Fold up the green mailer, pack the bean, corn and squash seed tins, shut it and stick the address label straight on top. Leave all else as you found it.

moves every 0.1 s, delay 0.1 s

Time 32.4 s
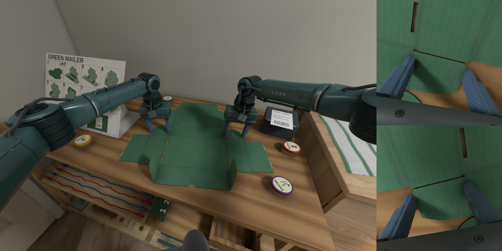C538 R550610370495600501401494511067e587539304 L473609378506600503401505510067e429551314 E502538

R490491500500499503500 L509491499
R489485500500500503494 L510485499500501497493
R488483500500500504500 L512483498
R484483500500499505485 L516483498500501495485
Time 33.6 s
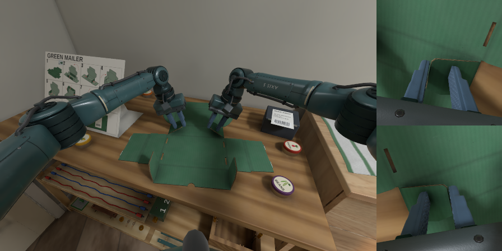C538 R527603372468595503406468510028e583540305 L496602375532595499406532511028e435551314 E502538

R508492498500500498500 L492493500500500502500
R523472498499500493500 L476472502500500507500
R531460495500500491500 L468459501500500509500
R534463491499500491500 L465462498500500509500
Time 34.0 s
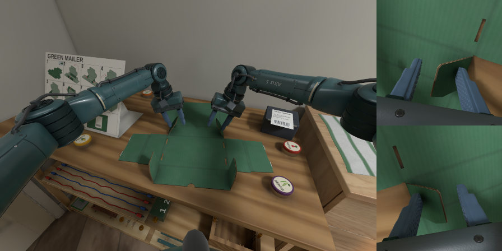C538 R532597372473596503404472510053e584538306 L490596376527596500404527511052e434550314 E502538

R539475486499500491500 L460475493500500509500
R543487478499500491500 L454488487500500509500
R543500473499500491500 L453500481499500509500e462496488
R541509470499500492500 L454508478499500509500e460498484
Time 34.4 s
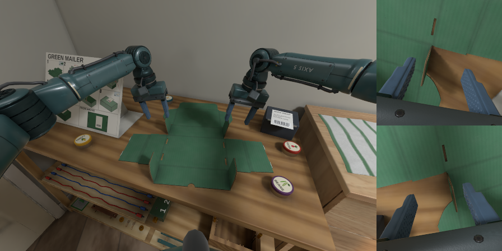C538 R550587364486599502402486510064e595529300 L472587372514599500402513511064e423543312 E502538

R535518468499500495500 L459518475
R530525467e532504476 L464525474500500502500
R526530469499500499500 L469531475
R521533473 L475534478
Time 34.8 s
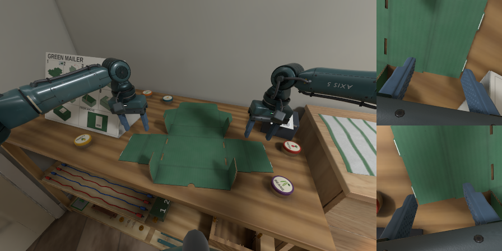C538 R565596349492600501401492510064e610529289 L454596361507600500401507511064e405545304 E502538

R512535484 L485534487
R503531495 L495530496
R500518500 L500519500
R500505500 L500506500
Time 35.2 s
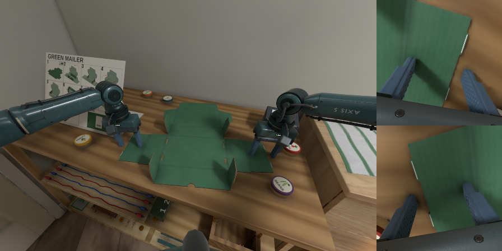C538 R569609344493600501401493510064e616534284 L449609357507600500401507511064e397552299 E502538

hold
hold
R494503500 L505502500
R489501501 L511501499
R485501501 L515501499
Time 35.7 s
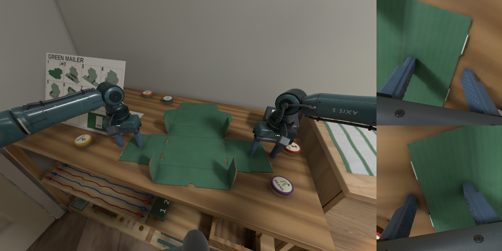C538 R569609344494600501401494510066e615534285 L449609357506600500401506511065e397552299 E502538

R486500501 L514500499
R491500501 L509500499
R492497501500500502495 L508497499500500498495
R492492501 L508492499
